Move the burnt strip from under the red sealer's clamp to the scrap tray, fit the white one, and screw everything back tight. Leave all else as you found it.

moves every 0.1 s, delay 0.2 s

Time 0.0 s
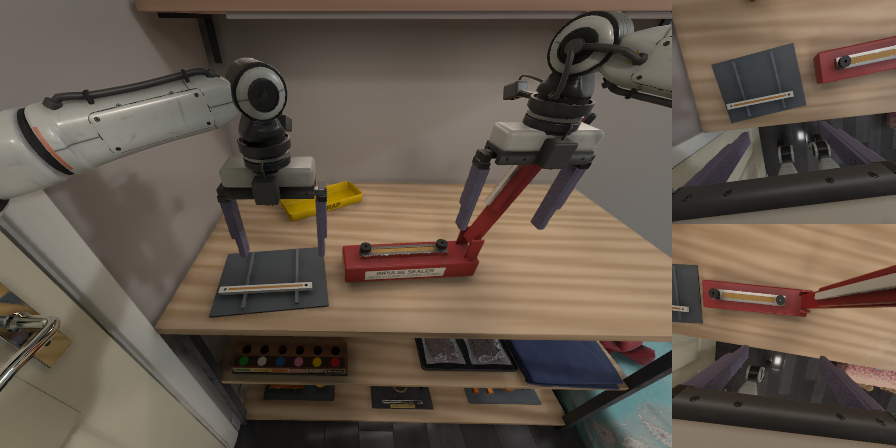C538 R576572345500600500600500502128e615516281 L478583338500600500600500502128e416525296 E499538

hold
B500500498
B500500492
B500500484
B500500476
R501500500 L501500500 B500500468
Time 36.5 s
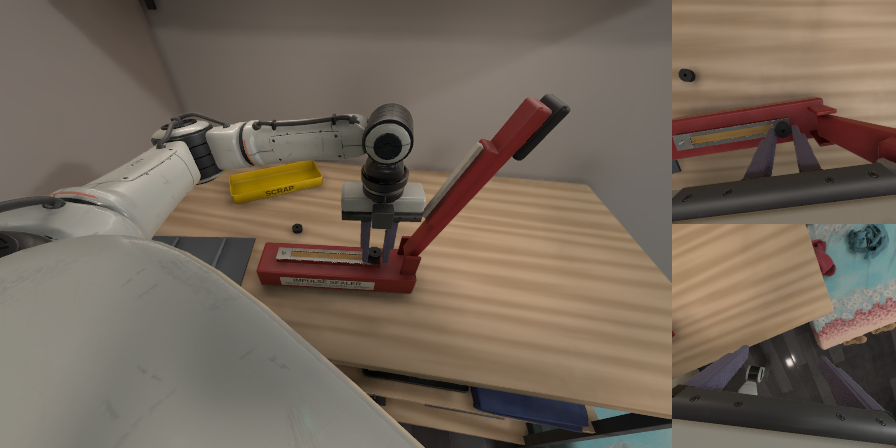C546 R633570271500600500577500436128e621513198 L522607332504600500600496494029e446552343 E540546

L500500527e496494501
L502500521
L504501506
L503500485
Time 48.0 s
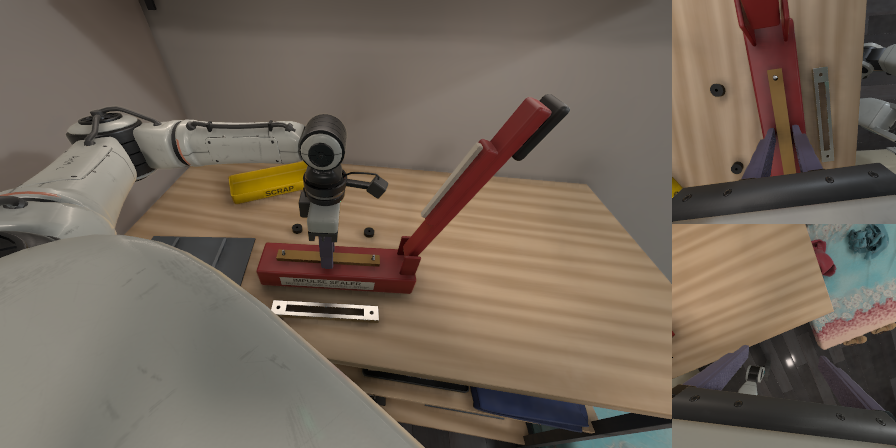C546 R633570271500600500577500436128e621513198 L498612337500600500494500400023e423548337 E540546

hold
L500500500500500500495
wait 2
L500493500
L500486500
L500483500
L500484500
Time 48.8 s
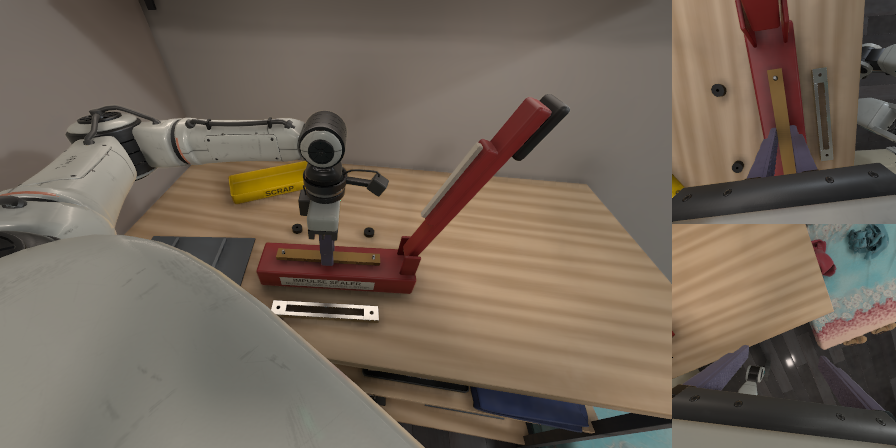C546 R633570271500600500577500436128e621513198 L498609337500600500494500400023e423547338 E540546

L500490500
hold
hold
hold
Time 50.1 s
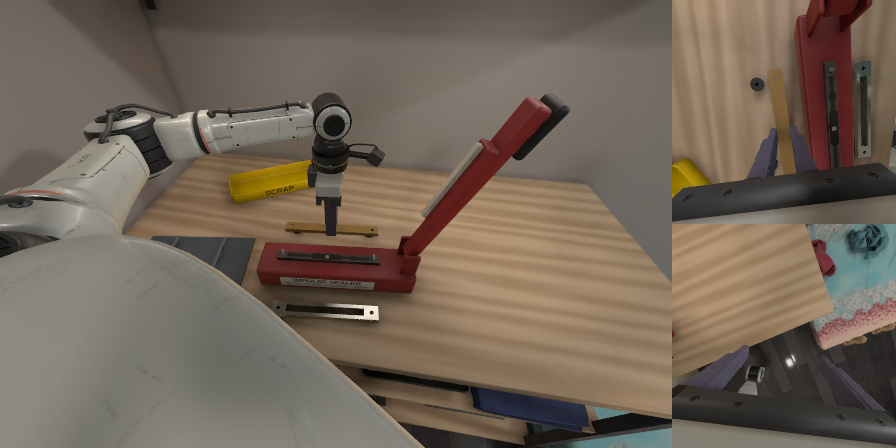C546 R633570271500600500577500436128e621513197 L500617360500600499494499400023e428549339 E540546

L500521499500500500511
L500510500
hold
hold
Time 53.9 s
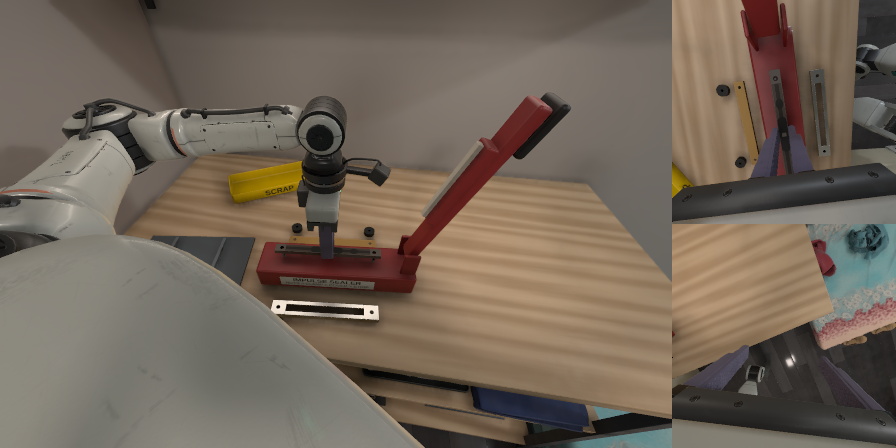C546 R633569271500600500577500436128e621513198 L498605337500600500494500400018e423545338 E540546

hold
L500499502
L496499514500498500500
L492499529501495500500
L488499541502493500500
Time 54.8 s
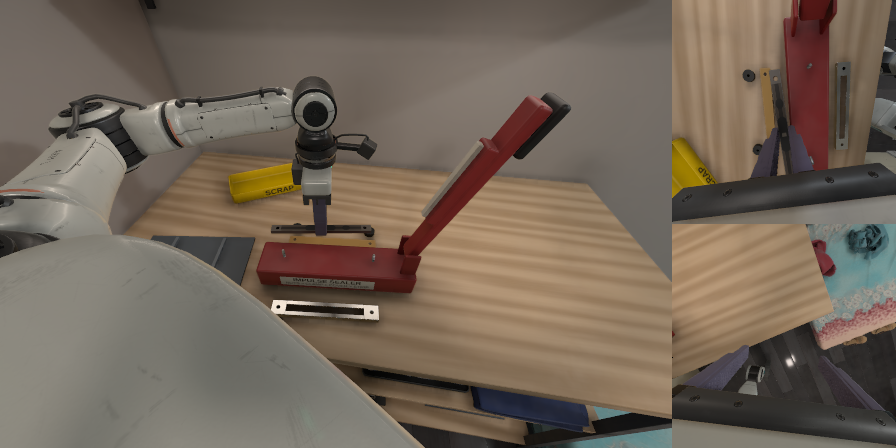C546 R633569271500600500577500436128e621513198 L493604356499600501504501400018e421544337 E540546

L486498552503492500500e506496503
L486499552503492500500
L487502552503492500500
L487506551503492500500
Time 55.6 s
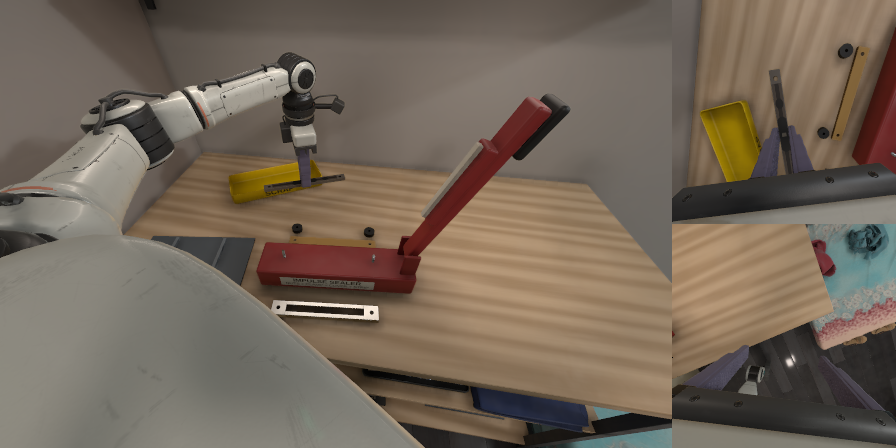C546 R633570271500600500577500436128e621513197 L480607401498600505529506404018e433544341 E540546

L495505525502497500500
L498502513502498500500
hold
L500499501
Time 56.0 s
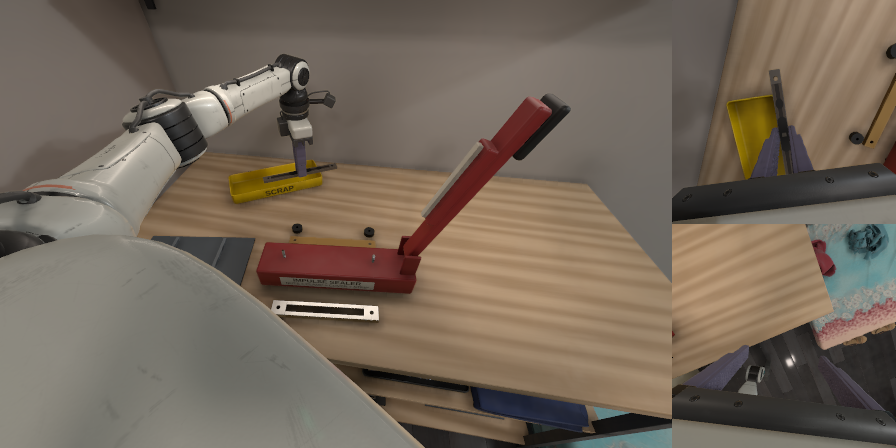C546 R633570271500600500577500436128e621513197 L476610414497600507535508407018e442545343 E540546

hold
hold
hold
hold
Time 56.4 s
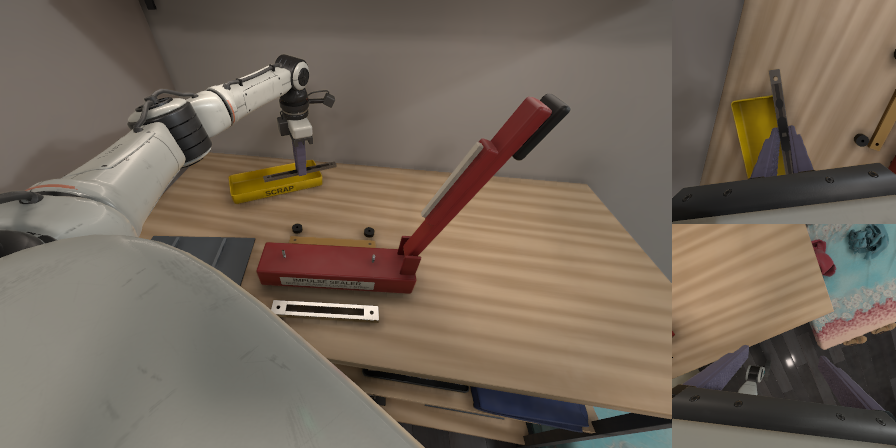C546 R633570271500600500577500436128e621513198 L476610415497600508536509407018e442545343 E540546

L489501502
L477502505
L465504507
L460506507500501500500
L459511508
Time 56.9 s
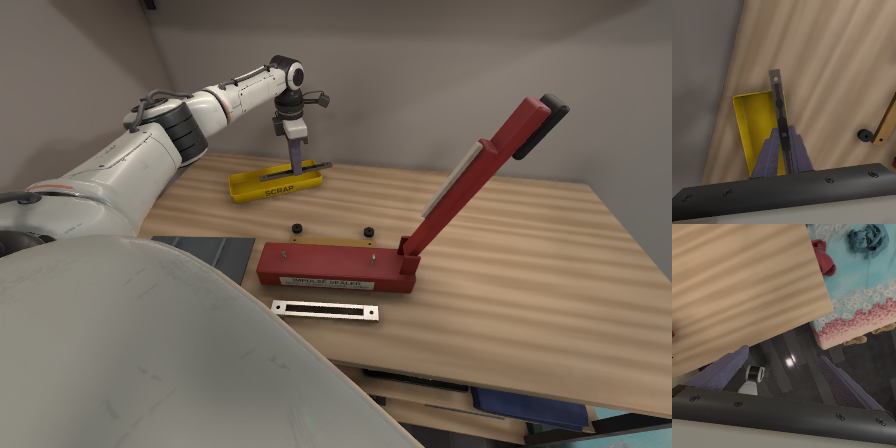C546 R633570271500600500577500436128e621513198 L470611416497600508535509407018e438545342 E540546

L463517507500500501500
L477523504
L491526502
L499521501
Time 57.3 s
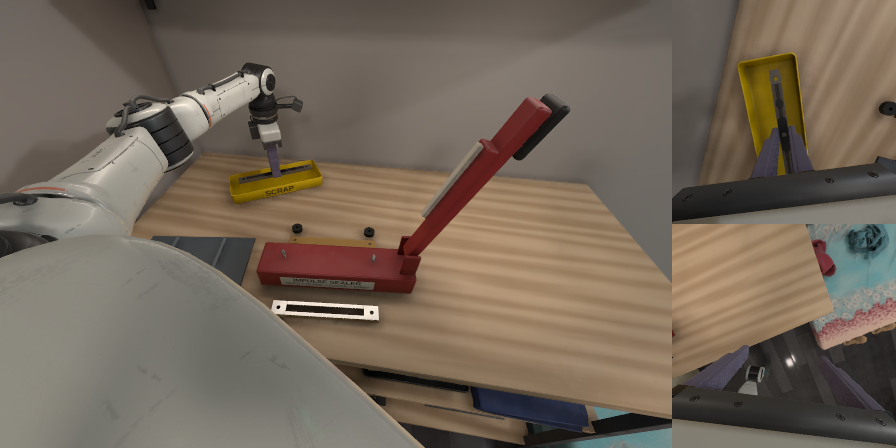C546 R633570271500600500577500436128e621513198 L453617419497600508535508407018e435547341 E540546

L501514500500500500510
L500507500500500500506
hold
hold
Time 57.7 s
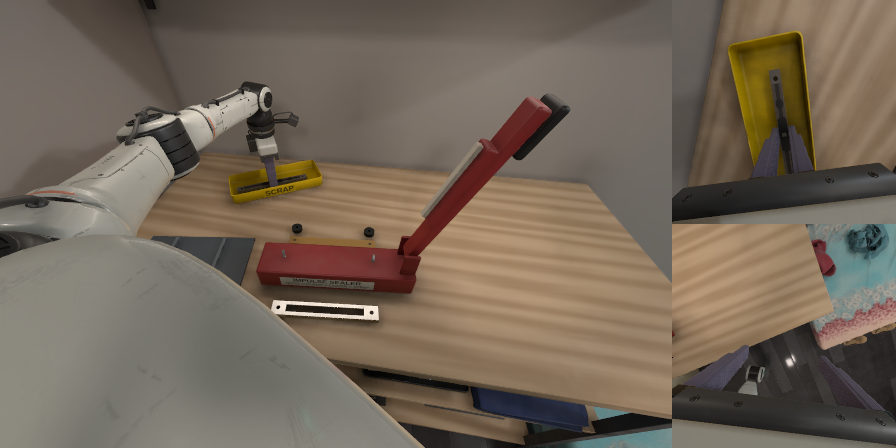C546 R633570271500600500577500436128e621513197 L452626419497600508535508407018e437550341 E540546

hold
hold
hold
hold
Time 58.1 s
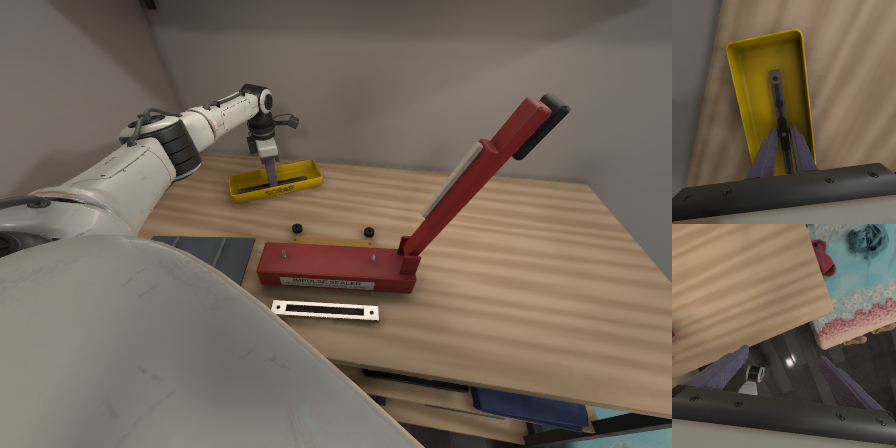C546 R633570271500600500577500436128e621513198 L452626419497600508535509407024e437550341 E540546

L500485498e492491500
L498471495500501500500e482485498
L492470483500503500500
L486478469499504500509
L481486459498505499500
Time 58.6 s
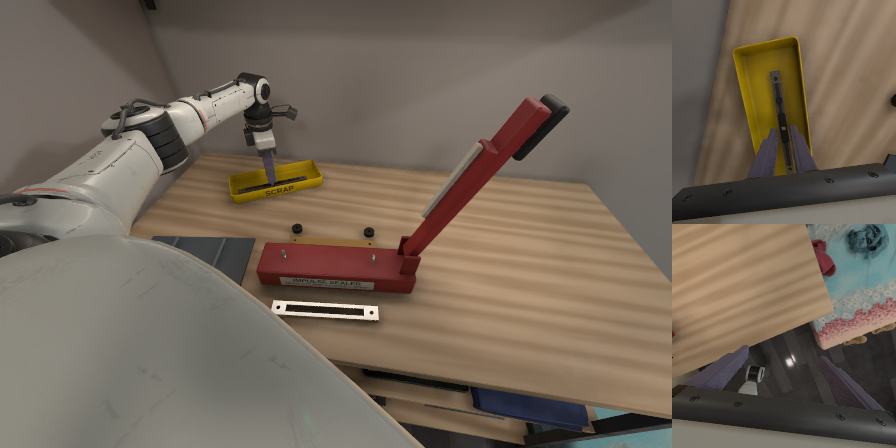C546 R633570271500600500577500436128e620513198 L451617416497600508533509406024e428546340 E540546

L479493453498506499500
L479497449497506500500
L479499449497507500500
L478501450497507499500
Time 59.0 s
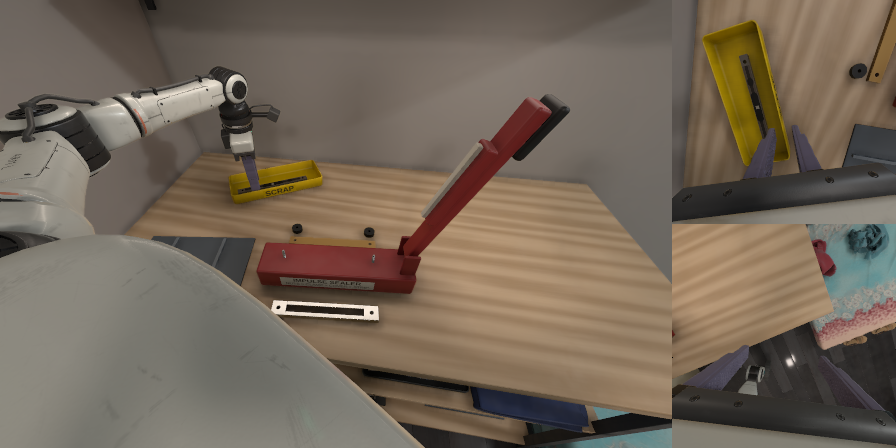C546 R633570271500600500577500436128e621513198 L442612397497600507525508403033e405541328 E540546

L478501449497506499500
L478500449498506499500e470479463
L478500450498507499500e474479461
L478500450498507499500e478478460
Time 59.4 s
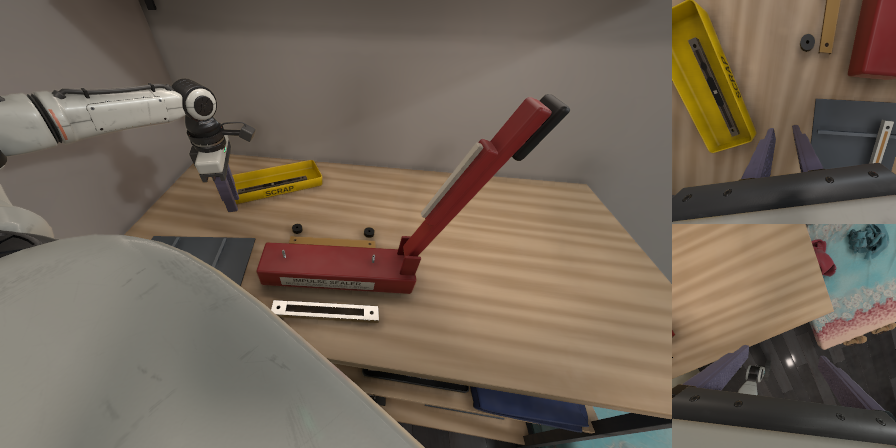C546 R633570271500600500577500436128e621513198 L433612375498600505515505401033e390531312 E540546

L478501449497507499500e481478458
L478500450497506499500
L478500451498506500500
L479500452498507500500
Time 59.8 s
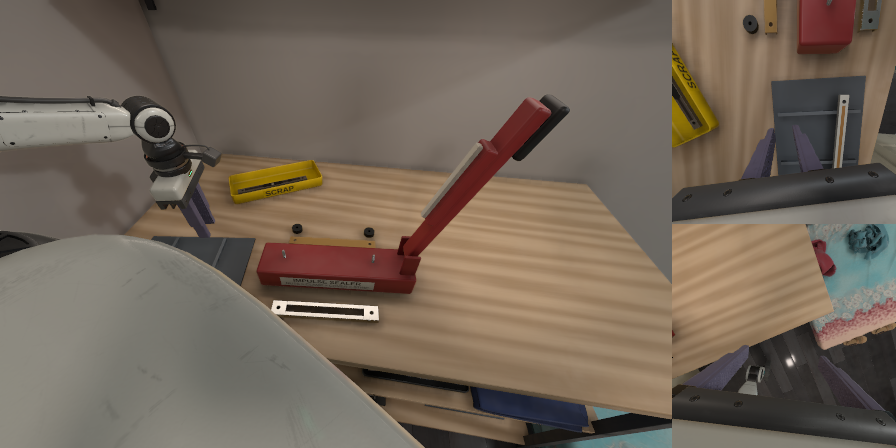C546 R633570271500600500577500436128e621513198 L423613353500600503505503400033e382521293 E540546

L479500453498506499500e494485454
L482500460498505499500
L487500471499504500500
L493500483499502500500
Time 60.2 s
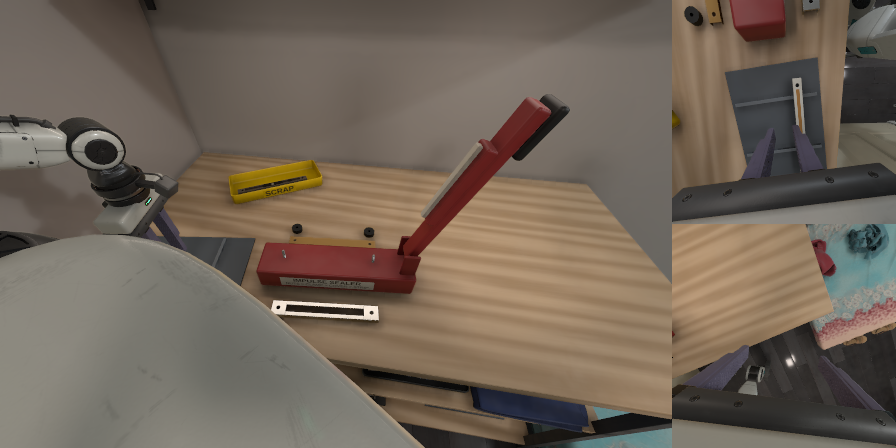C546 R633570271500600500577500436128e621513198 L415613333500600501496501400033e379514273 E540546

L497500493
hold
hold
hold
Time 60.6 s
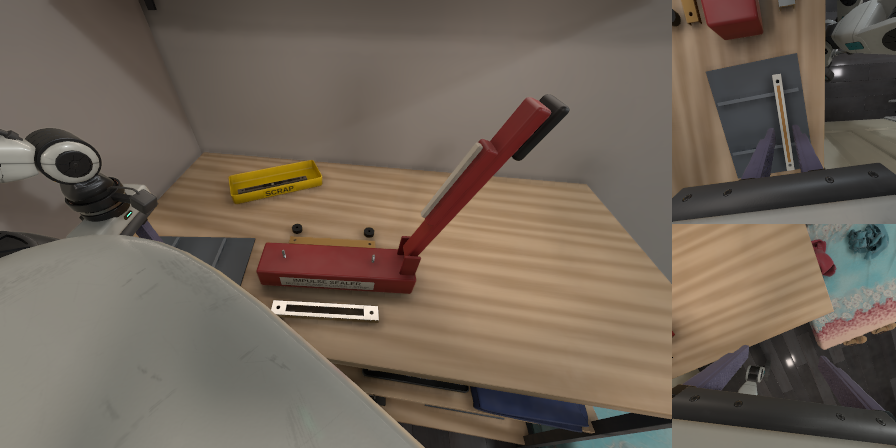C546 R633570271500600500577500436128e621513198 L413613328501600500494500400033e379513269 E540546

hold
hold
L499514500
L499527500500501500500
L500528500
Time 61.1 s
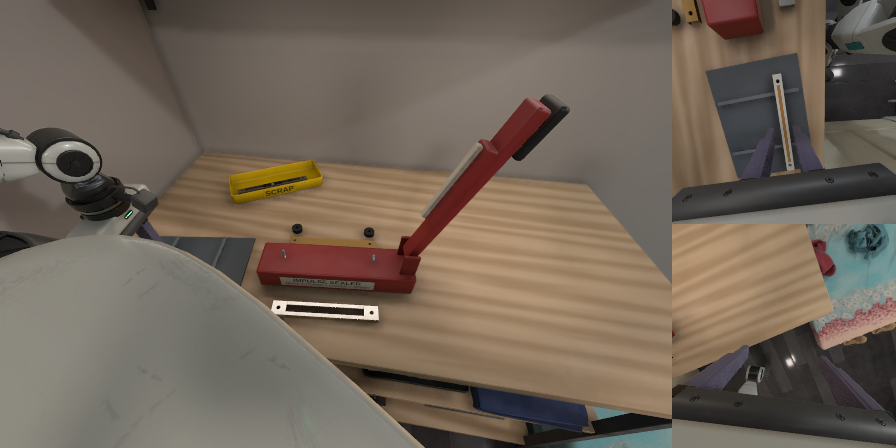C546 R633570271500600500577500436128e621513198 L412615329500600500494500400033e379513270 E540546

L500521500
L500512500
Le499504500
L500500500
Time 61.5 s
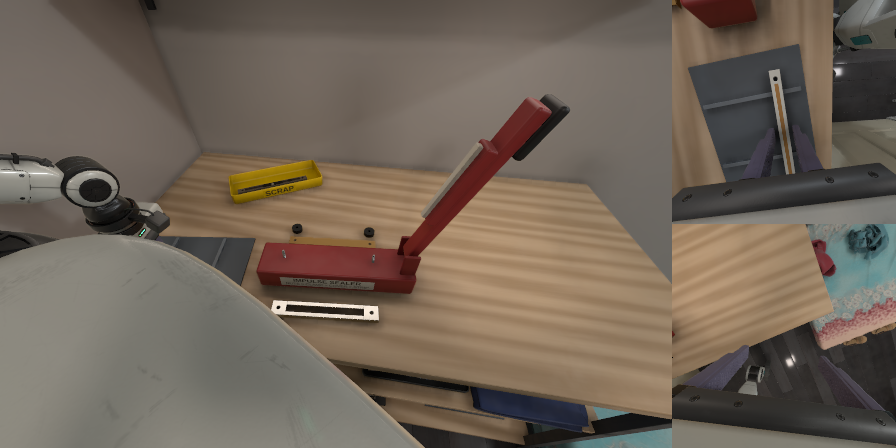C546 R633570271500600500577500436128e621513198 L412624328501600500494500400033e379515275 E540546

L500499500500500500481
hold
hold
hold
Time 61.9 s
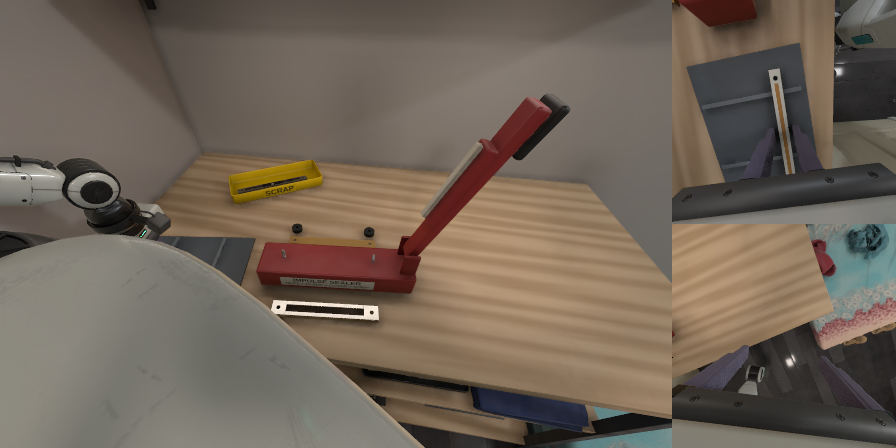C546 R633570271500600500577500436128e621513198 L412624328500600500494500400033e379516275 E540546

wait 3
L500500500500500500494
hold
hold
L500489500
L501476500
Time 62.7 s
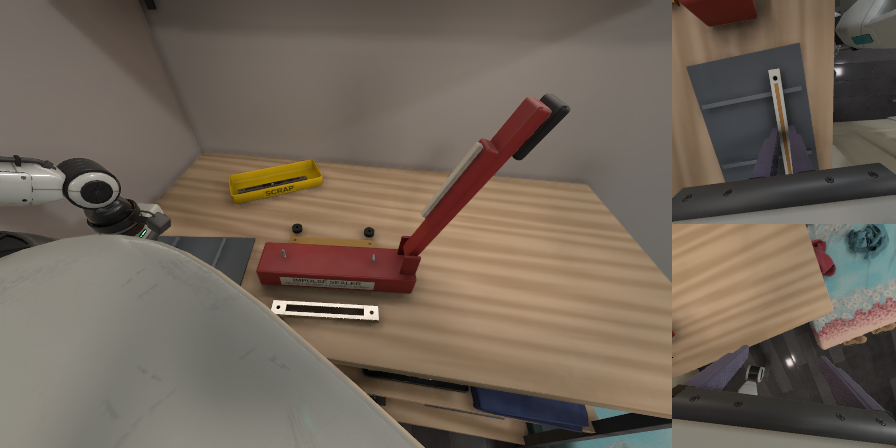C546 R633570271500600500577500436128e621513198 L412624328500600500494500400018e379515275 E540546

L505462500
L512455501e501494486
L527464502
L542478504
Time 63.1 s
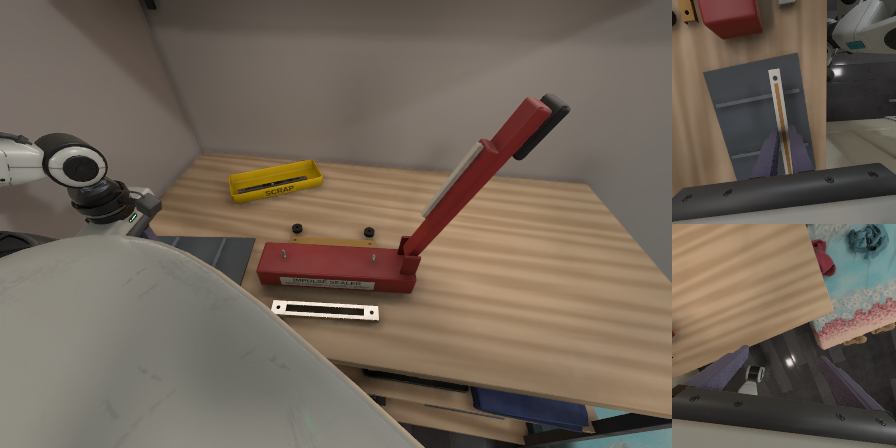C546 R633570271500600500577500436128e621513198 L415609329500600500494500400018e379512269 E540546

L550490505
L552497505
L553500505
L554500505
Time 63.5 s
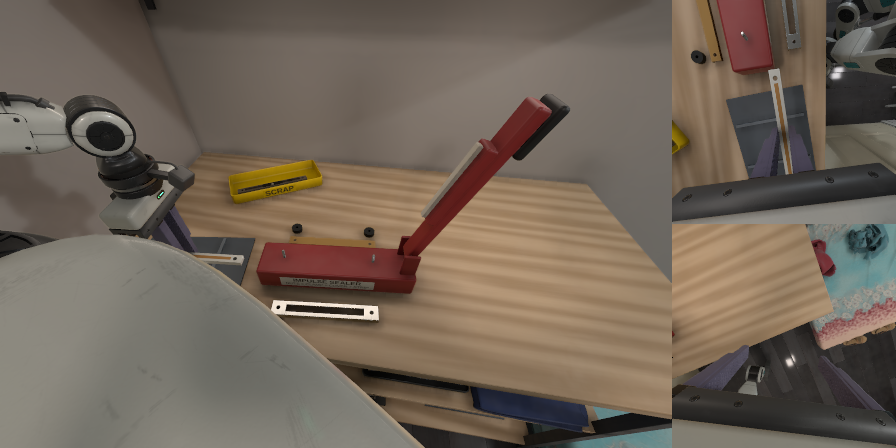C546 R633570271500600500577500436128e621513198 L435603331500600500494500400018e380515283 E540546

L554500505
L553500505500500500500
L553500505
L553500505
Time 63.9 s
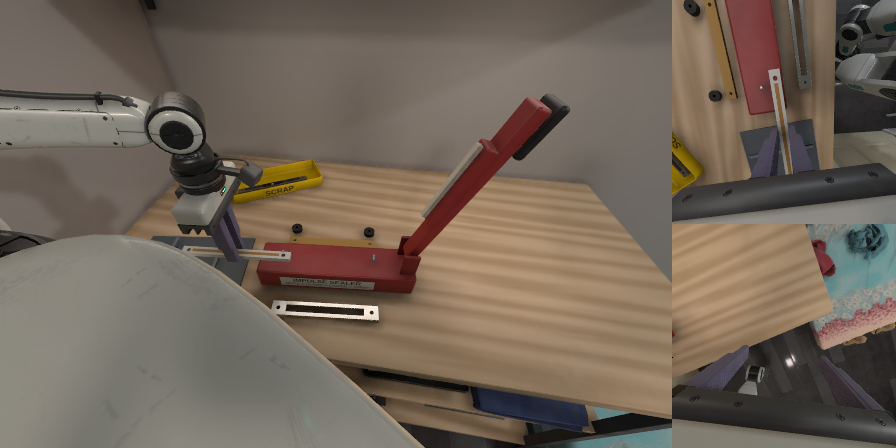C546 R633570271500600500577500436128e621513198 L458603333499600500494500400018e388526308 E540546

L553500504
L553499504e547533540
L552499505e550526534
L548500505
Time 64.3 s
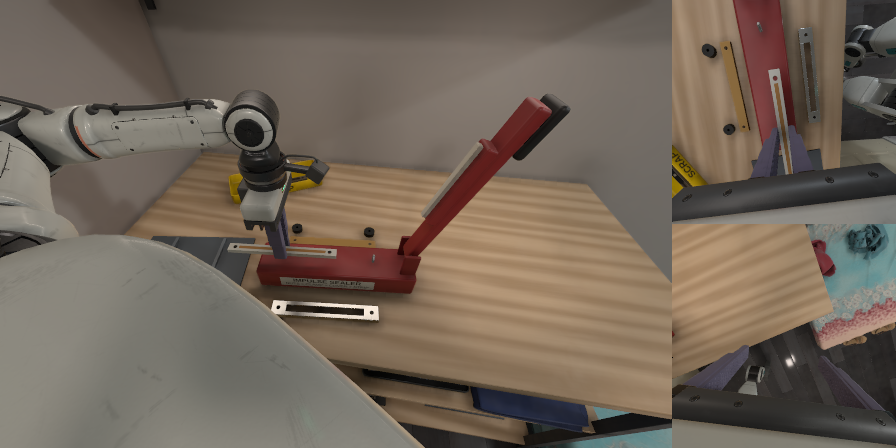C546 R633570271500600500577500436128e621513198 L481603335499600500494500400018e407543329 E540546

L537503503
L524505502
L512503500
hold
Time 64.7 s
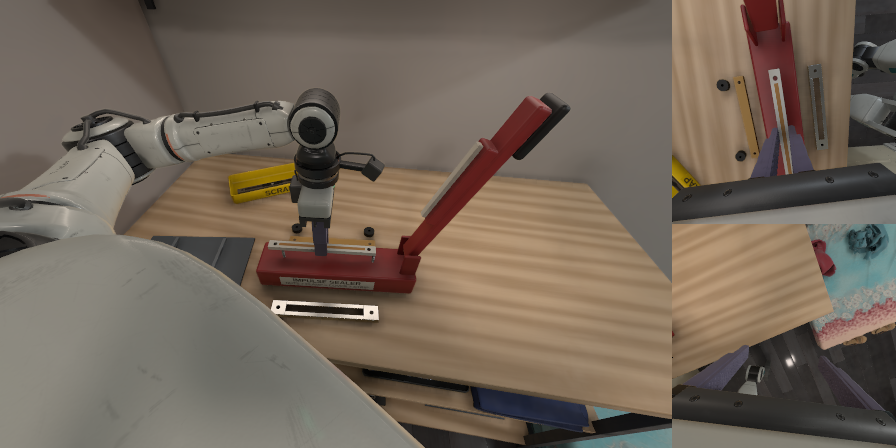C546 R633570271500600500577500436128e620513198 L497604337499600500494500400018e423550337 E540546

hold
hold
L499502500
L499504500
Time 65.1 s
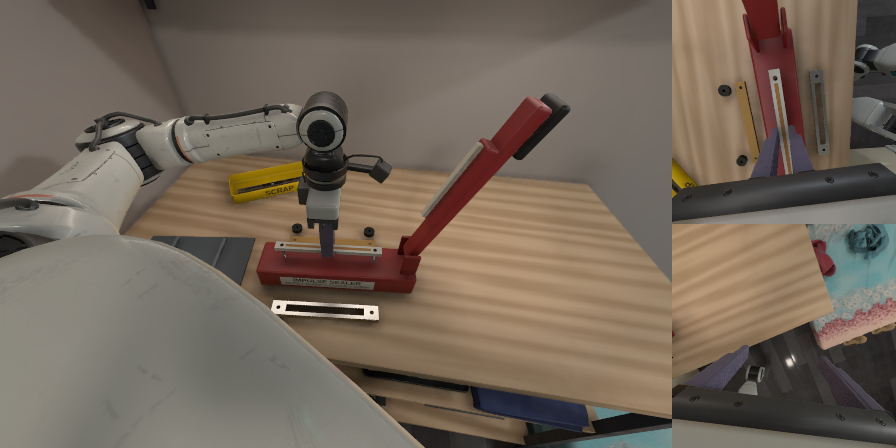C546 R633570271500600500577500436128e621513198 L498605337500600500494500400018e424550337 E540546

L500508500
L500510500
L500507500
hold
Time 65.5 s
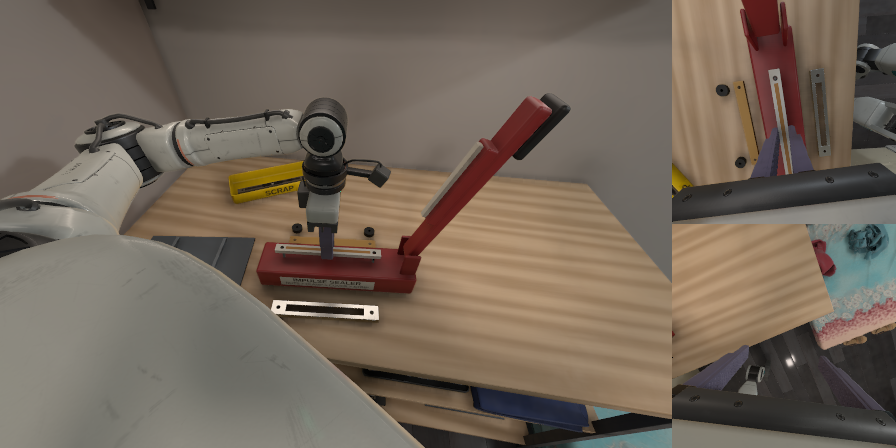C546 R633570271500600500577500436128e621513198 L498608337500600500494500400018e424551337 E540546

hold
L500503500
L500507500
L500509500
L500508500
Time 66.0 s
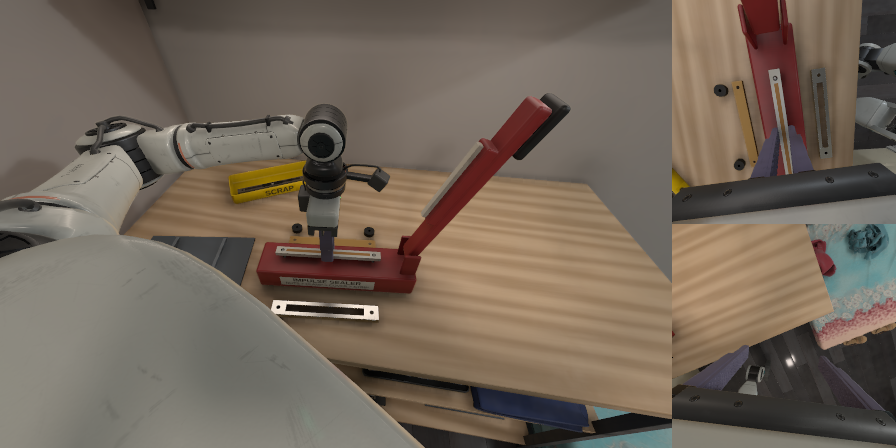C546 R633570271500600500577500436128e621513198 L498610337500600500494500400018e424552337 E540546

hold
hold
hold
hold
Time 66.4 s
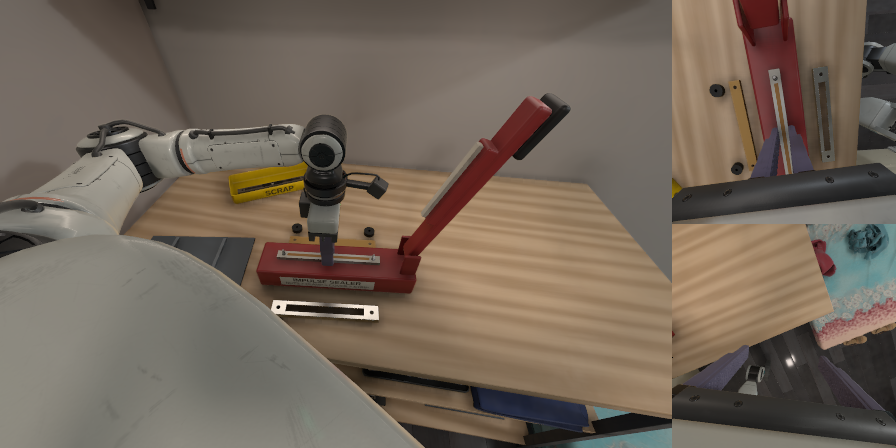C546 R633570271500600500577500436128e621513198 L498612337500600500494500400018e423552337 E540546

L500500500500500500511
hold
hold
hold
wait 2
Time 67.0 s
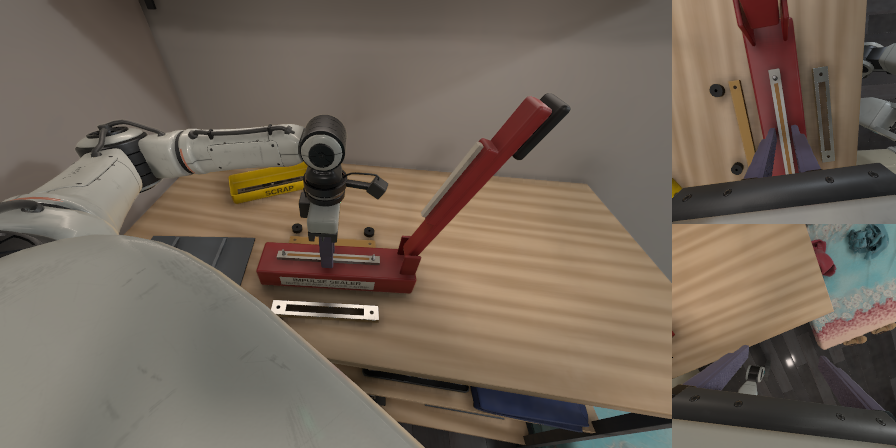C546 R633570271500600500577500436128e621513198 L498612337500600500494500400029e423552337 E540546

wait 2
L500489503
L501479509500500500510
L502481524
L503490539
L504501546
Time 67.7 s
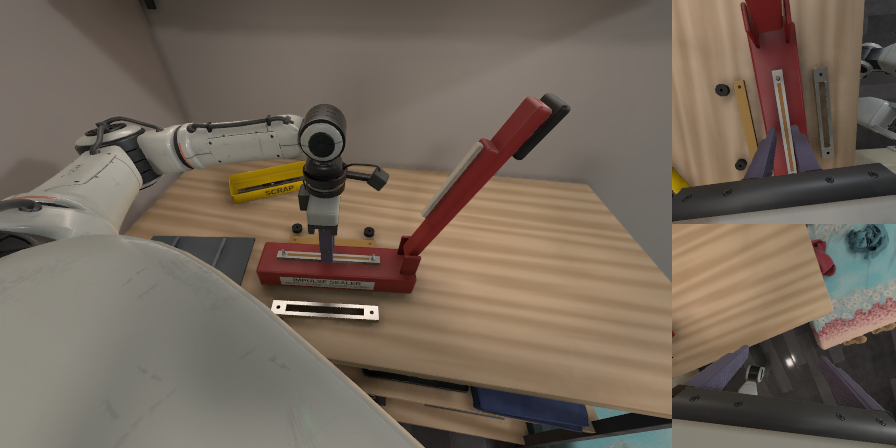C546 R633570271500600500577500436128e621513198 L498607340500600500494500400029e424550337 E540546

L503510543
L502524528
L501535513
L500532505
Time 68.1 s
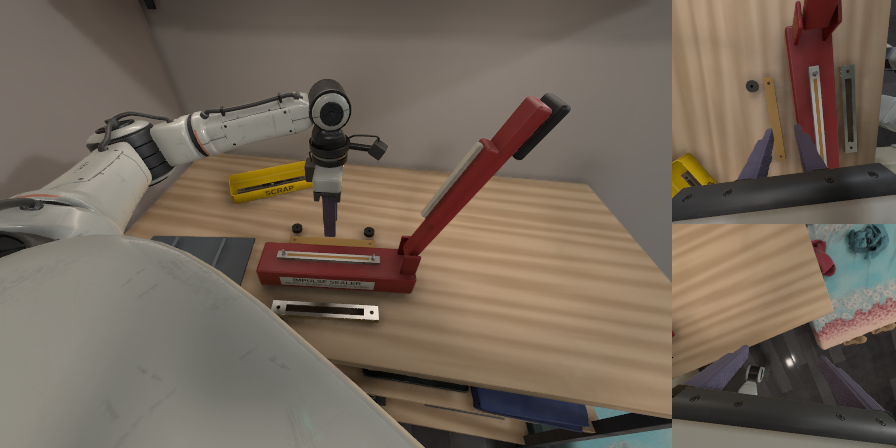C546 R633570271500600500577500436128e621513198 L500608358500600499494499400039e428552338 E540546

L500522501
L500511500
L500504500
hold
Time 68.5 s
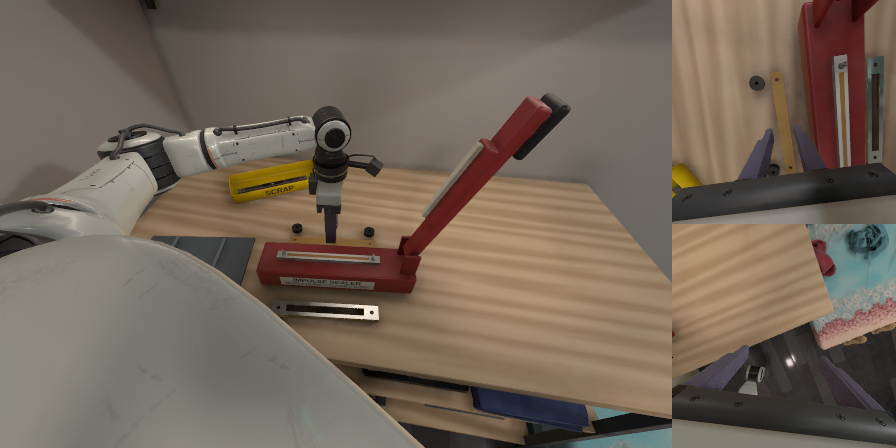C546 R633570271500600500577500436128e621513198 L500620360500600500494500400039e428555338 E540546

hold
hold
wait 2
L500508500
L500515499
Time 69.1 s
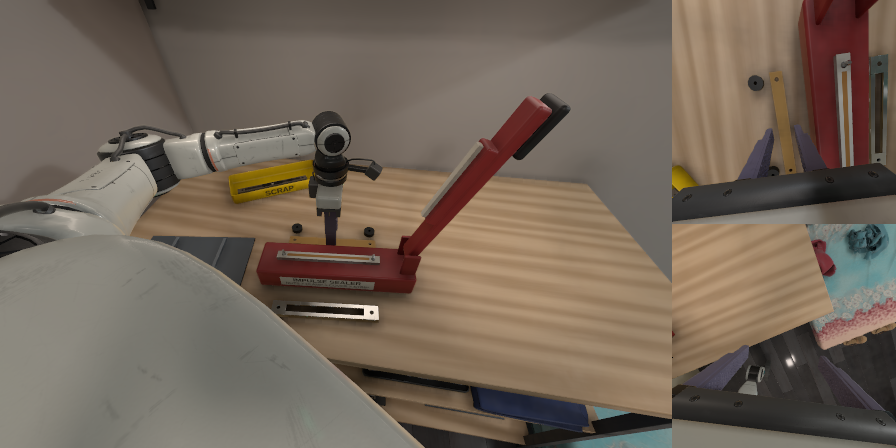C546 R633570271500600500577500436128e621513198 L500620360500600500494500400039e428555338 E540546

L500516499
L500512500
hold
hold
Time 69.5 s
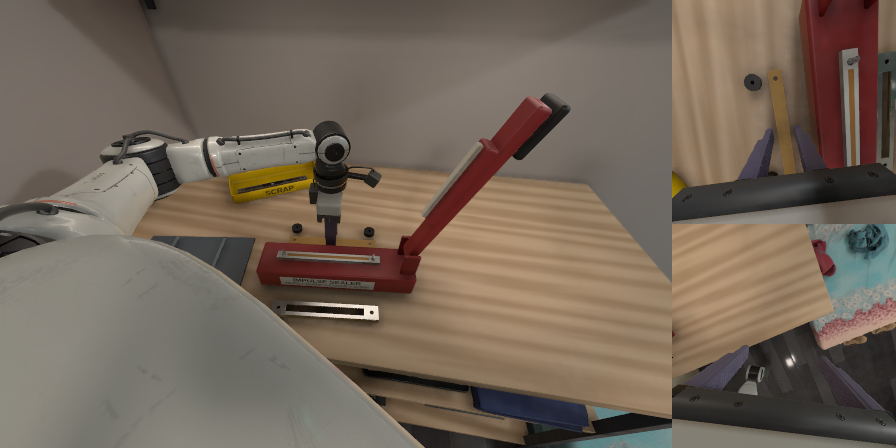C546 R633570271500600500577500436128e621513198 L500626360500600500494500400039e428557337 E540546

L500500500
L500500500500500500481
hold
hold
hold
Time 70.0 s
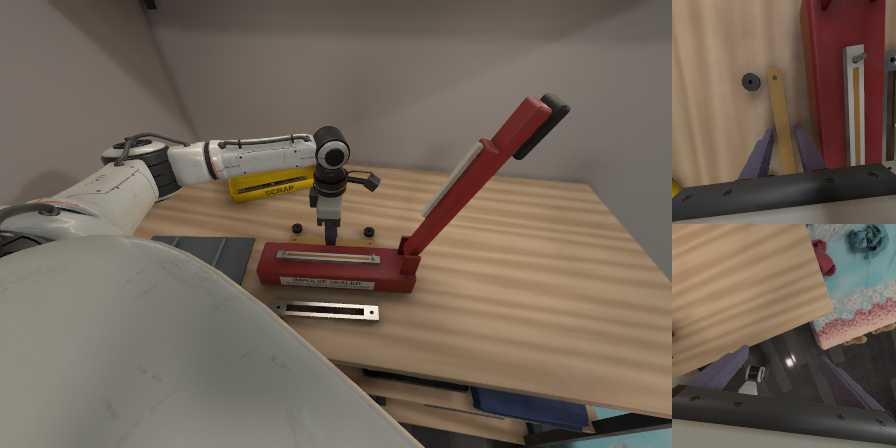C546 R633570271500600500577500436128e621513198 L500627360500600500494500400039e428557337 E540546

hold
hold
L500500500500501500495
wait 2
L500489500
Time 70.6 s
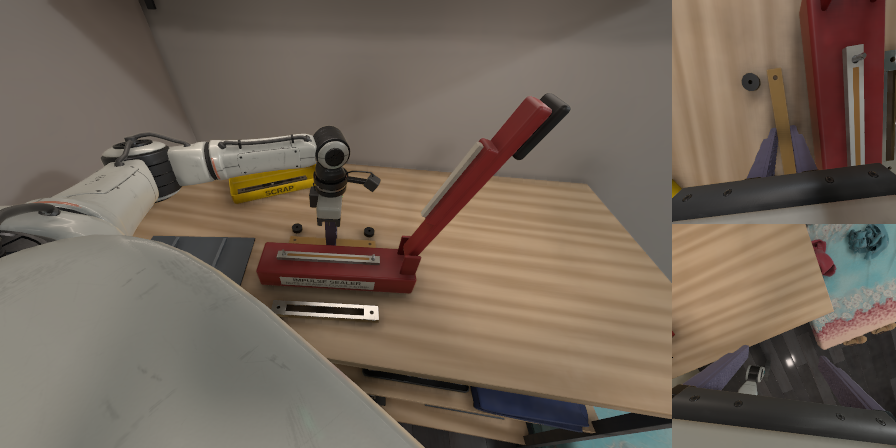C546 R633570271500600500577500436128e621513198 L500627360500600500493500400023e428557337 E540546

L500475500e499488503
L501461500
L500454498
L498458484
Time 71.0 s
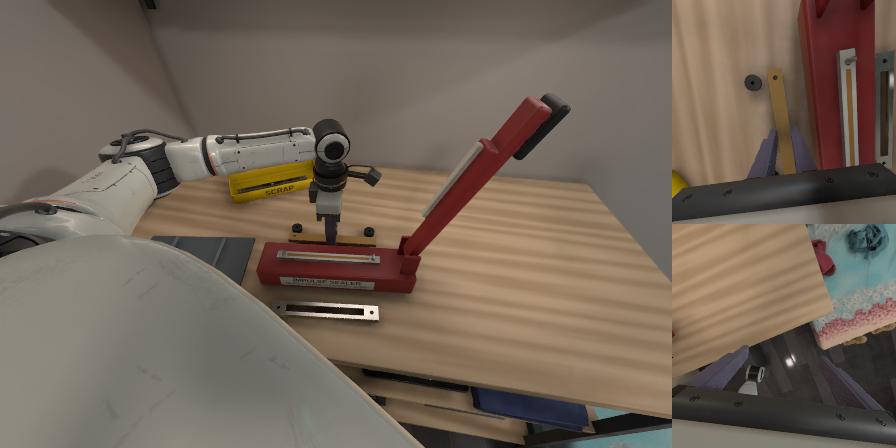C546 R633570271500600500577500436128e621513198 L500620360500600500493500400023e428553338 E540546

L497468469
L497483459
L497496456499499500500
L497503464
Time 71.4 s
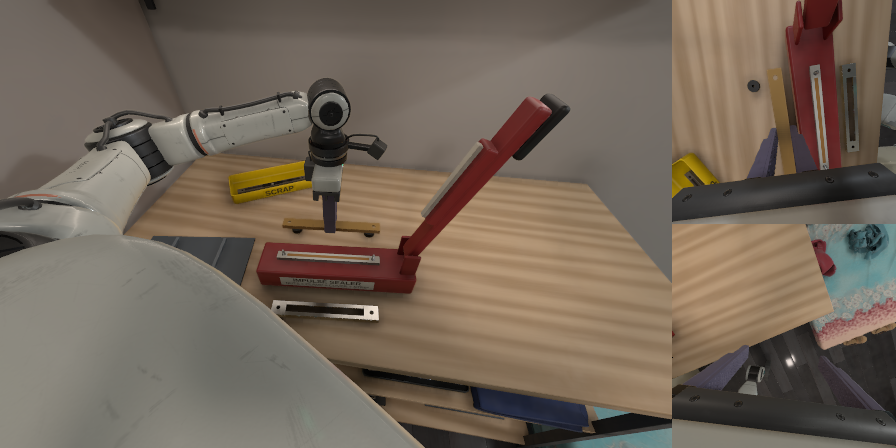C546 R633570271500600500577500436128e621513198 L499604351500600501493501400023e426550338 E540546

L498505475
L500504487
L500502496
hold
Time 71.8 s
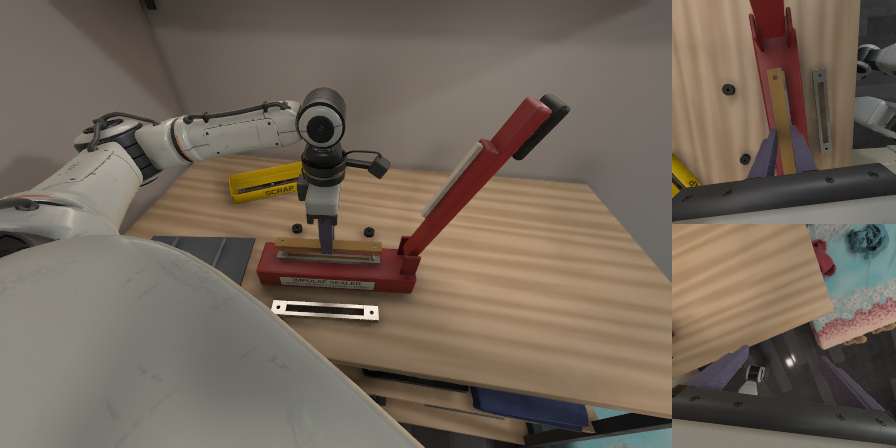C546 R633570271500600500577500436128e621513198 L498604337500600500494500400023e424550337 E540546

hold
L500502500
L500504500
L499507500
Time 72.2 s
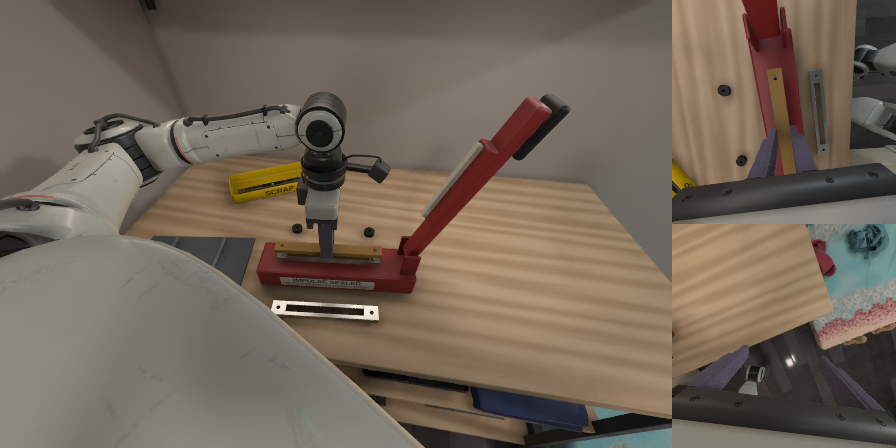C546 R633570271500600500577500436128e621513198 L498605337500600500494500400023e424550337 E540546

L499509500
L500509500
L501509500
L500510500
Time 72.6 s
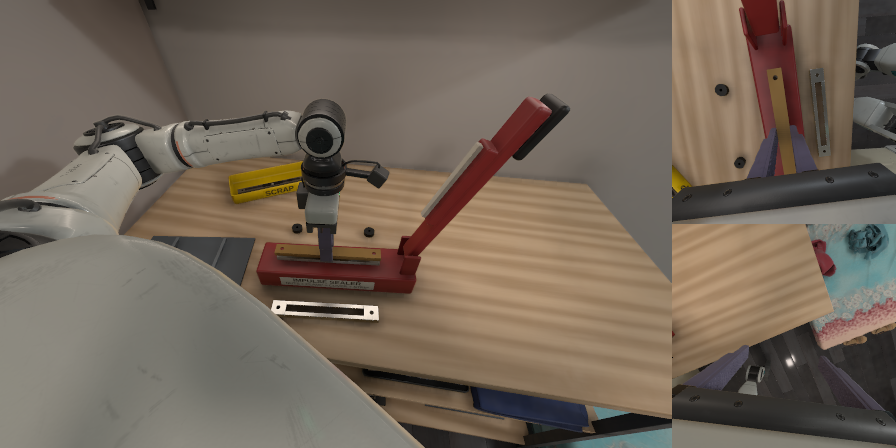C546 R633570271500600500577500436128e621513198 L498608337500600500494500400023e423551337 E540546

L500509500
L500505500
hold
hold
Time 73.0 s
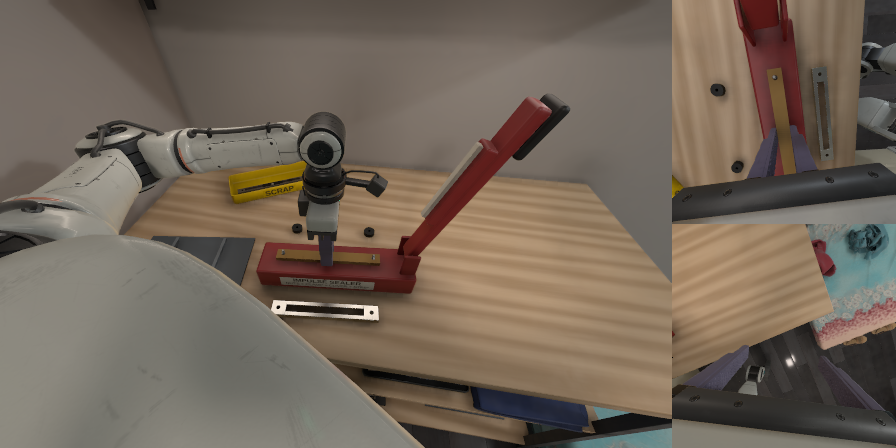C546 R633570271500600500577500436128e621513198 L498612337500600500494500400023e423553336 E540546

L500500500500500500511
hold
hold
hold
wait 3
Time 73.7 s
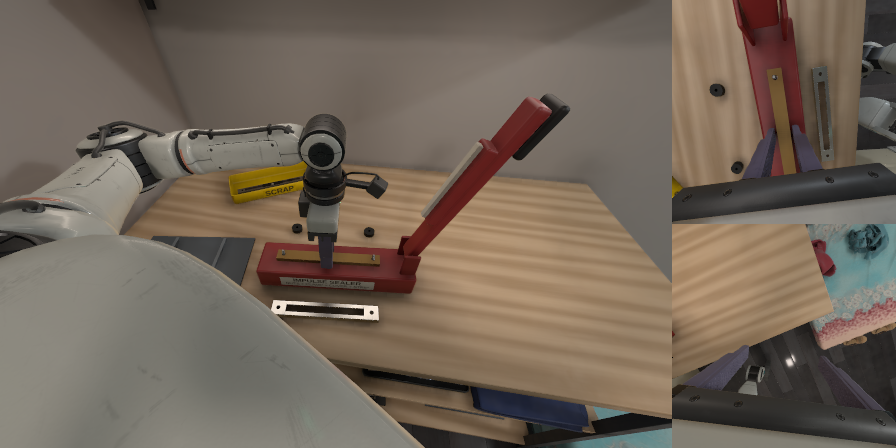C546 R633570271500600500577500436128e621513198 L498612337500600500494500400034e423553336 E540546

hold
L500489496
L500480490500500500511
L499482476
L498491461
L498501455
